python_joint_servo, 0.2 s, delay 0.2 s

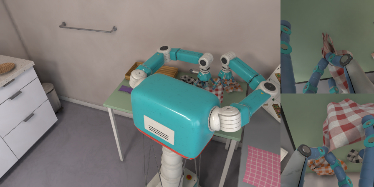R joints 82 32 -56 90 80 -101 11, 489 -79 199, 10 3 -100, 49 87 7, 0, tips 0 -7 120, 76 0 122, 0 3 117, -75 0 122. L joints 91 28 -66 101 89 -97 -34, 401 21 200, 9 2 -100, 56 82 7, 0, tips 0 5 123, 78 0 121, 0 -6 122, -81 0 120. Torso joints 427. Base. Camera -696 -468 1095, 55 55 -62, 65 -75 -9
right.servo_j([1.432, 0.566, -0.985, 1.571, 1.404, -1.765, 0.184])
right.gripper.move(0.000)
right.move_thumb(0.000, -0.007, 0.120)
right.move_index(0.076, 0.000, 0.122)
right.move_middle(0.000, 0.003, 0.117)
right.move_ring(-0.075, 0.000, 0.122)
left.servo_j([1.588, 0.493, -1.156, 1.769, 1.546, -1.701, -0.589])
left.gripper.move(0.000)
left.move_thumb(0.000, 0.005, 0.123)
left.move_index(0.078, 0.000, 0.121)
left.move_middle(0.000, -0.006, 0.122)
left.move_ring(-0.081, 0.000, 0.120)
torso.move(0.427)
base.move(0.000, 0.000, 0.000)

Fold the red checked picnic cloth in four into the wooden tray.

right.servo_j([1.424, 0.583, -0.987, 1.625, 1.397, -1.763, 0.406])
right.move_thumb(0.000, 0.018, 0.098)
right.move_middle(0.000, -0.027, 0.087)
left.servo_j([1.579, 0.527, -1.159, 1.774, 1.531, -1.697, -0.803])
left.move_thumb(0.000, -0.027, 0.093)
left.move_index(0.079, 0.000, 0.121)
left.move_middle(0.000, 0.034, 0.078)
left.move_ring(-0.084, 0.000, 0.117)
